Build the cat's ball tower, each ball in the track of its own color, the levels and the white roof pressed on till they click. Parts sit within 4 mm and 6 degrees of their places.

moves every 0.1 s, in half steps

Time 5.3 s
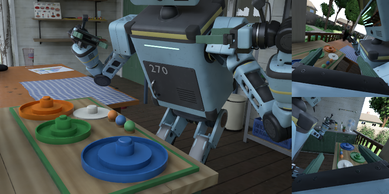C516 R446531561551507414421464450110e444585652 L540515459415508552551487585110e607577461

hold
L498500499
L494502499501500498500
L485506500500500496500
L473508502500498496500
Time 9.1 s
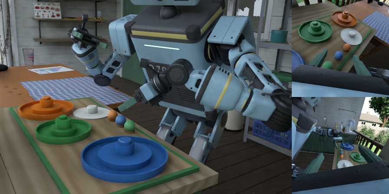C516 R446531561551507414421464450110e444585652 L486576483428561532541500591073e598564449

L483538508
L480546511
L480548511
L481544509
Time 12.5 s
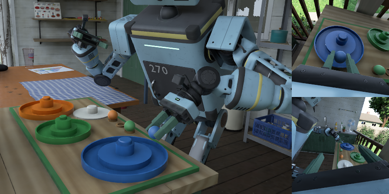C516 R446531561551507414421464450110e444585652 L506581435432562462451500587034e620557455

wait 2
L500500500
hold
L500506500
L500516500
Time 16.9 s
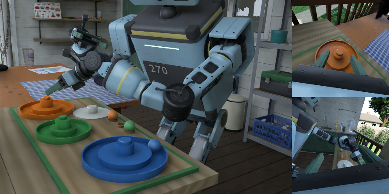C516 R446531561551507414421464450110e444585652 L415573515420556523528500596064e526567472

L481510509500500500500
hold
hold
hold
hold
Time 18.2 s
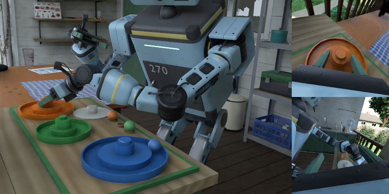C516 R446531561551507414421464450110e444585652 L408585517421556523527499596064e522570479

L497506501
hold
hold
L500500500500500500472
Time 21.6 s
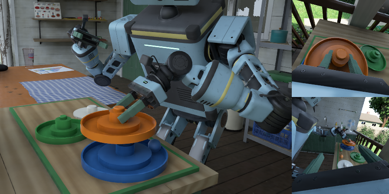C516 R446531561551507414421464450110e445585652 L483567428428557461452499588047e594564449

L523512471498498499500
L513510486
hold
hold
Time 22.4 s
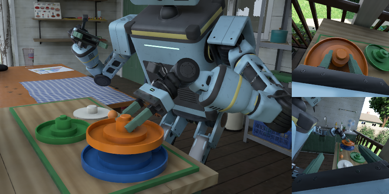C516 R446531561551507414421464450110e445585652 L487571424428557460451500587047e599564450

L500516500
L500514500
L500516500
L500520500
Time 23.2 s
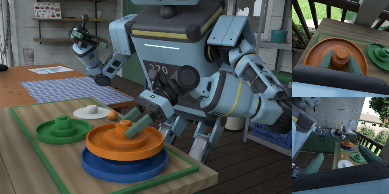C516 R447530562551507414421463450110e445585652 L487574424427555459452500588047e600566451

hold
L500526500
L500514500
L500508500
L500504500
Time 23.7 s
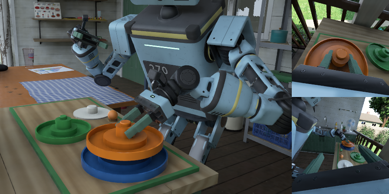C516 R446531561551507414421464450110e445585652 L487574424427555459452500588047e600566451

hold
hold
L500504500504500495515
hold
hold
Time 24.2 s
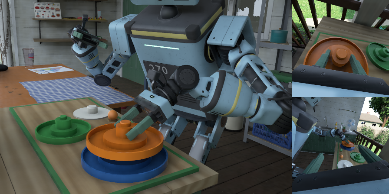C516 R446530561551507414421464450110e445585652 L487575424428557460452500587062e600566451

hold
L493496497500500500500
L481490488
L458478480
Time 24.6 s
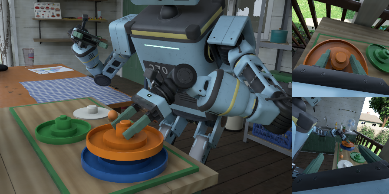C516 R446530561551507414421464450110e445585652 L484573422428557460452500587062e597566450

L433464474500504500500
L418458493501510498500
L421460534501514498500
L441472573498518499500
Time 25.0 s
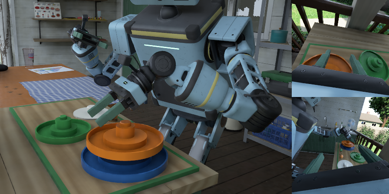C516 R446531561551507414421464450110e445585652 L467565425425557467459500591062e580564447

L470488600498522499500e477500499
L493502612501524498500
L508510614501526498500
L513514617501528498500
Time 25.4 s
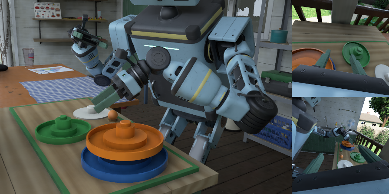C516 R446530561551507414421464450110e444585652 L466566449421558480476500597062e578565448

L521518615502528496500
L523520614502528496500
L526524613501528498500
L527526611501524498500e507516509
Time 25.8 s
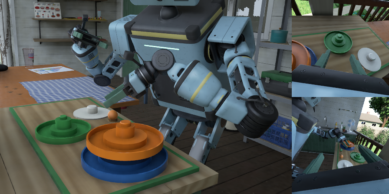C516 R446530561551507414421464450110e444585652 L471570473420560497496500600062e580569450

L527528609501522498500
L527528601501518498500
L523528588501512498500
L516524564501508498500
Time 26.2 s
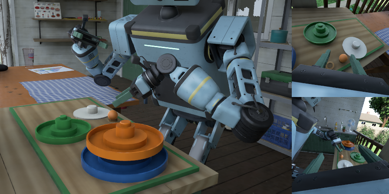C516 R446531561551507414421464450110e444585652 L477576494421560506507500600062e579574453

L507520540
L502514520
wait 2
L500500500
hold
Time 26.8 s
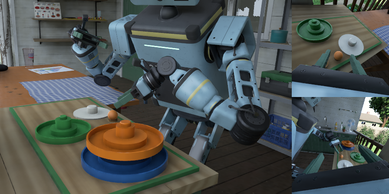C516 R446531561551507414421464450110e444585652 L477578498421561507508500600062e578577455

L498506499500500500488
L494516499
L487528501
L478540500
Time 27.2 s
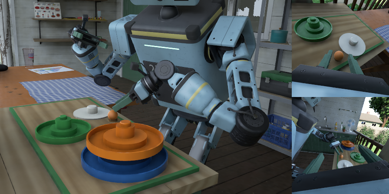C516 R446531561551507414421464450110e444585652 L475582498421561507508500600050e578579456

L478542501
L480538500e498512510
L485528500
L491516501
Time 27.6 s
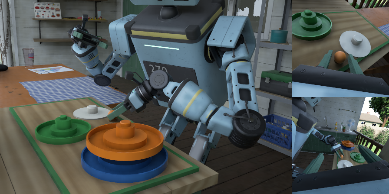C516 R446530561551507414421464450110e444585652 L471590498421561507508500600050e578582459

L496508500
hold
L500502500
hold
hold
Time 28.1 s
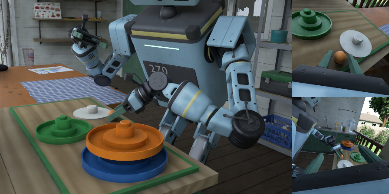C516 R446531561551507414421464450110e444585652 L471590498421561507508500600050e578583459

L500500500500500500480
hold
hold
hold
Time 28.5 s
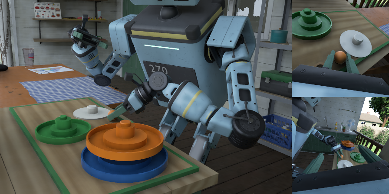C516 R446531561551507414421464450110e444585652 L471590498421561507508500600034e578583459

L497494497
L491482490500500500493
L493468471500496500504
L499454445500490500500
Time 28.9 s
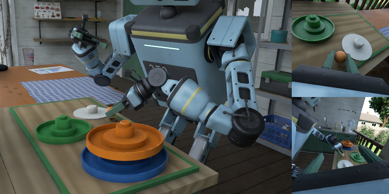C516 R446531561551507414421464450110e444585652 L470585494421561505506500600034e576581458

L512450425500484500500
L526454413500474500500
L536462411500468500500e539470480
L540470415500466500500e539472484
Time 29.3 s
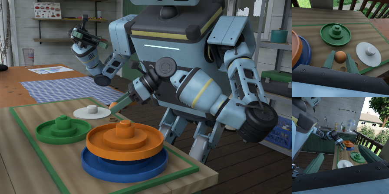C516 R446531561551507414421464450110e444585652 L476576475421561490487500599034e582574453

L543476420498464499500
L544480423500464500500
L544482423500464500500
L548484423500464500500
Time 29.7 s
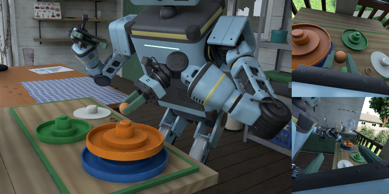C516 R446531561551507414421464450110e444585652 L485572458427561469461500592034e590570451

L552486420500464500500
L558488416501466498500e548472494
L556492419501472498500
L549496430498480499500
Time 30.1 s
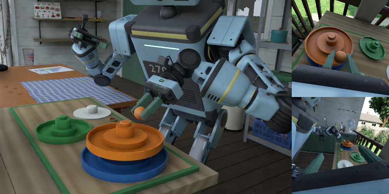C516 R446531561551507414421464450110e444585652 L497570441436562454441500581034e600565451

L537504448498488499500
L521506470
L511506485
hold
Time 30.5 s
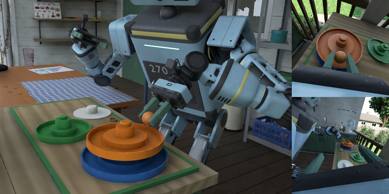C516 R446531561551507414421464450110e444585652 L502571435438561451438501579034e607563452

hold
hold
L500510500
L500520500
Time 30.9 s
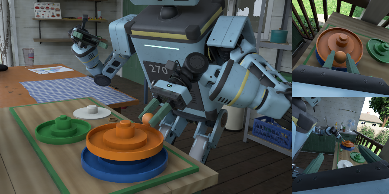C516 R446531561551507414421464450110e444585652 L502572435438561451438500579034e607563452

L500526500
L500528500
L498522499
L500514500
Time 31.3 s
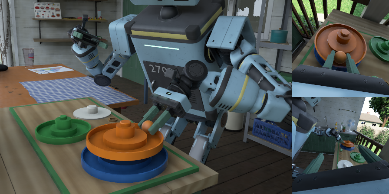C516 R446531561551507414421464450110e444585652 L501577435438561451438500579034e609565454

hold
hold
hold
L500500500500500500530
L500498500
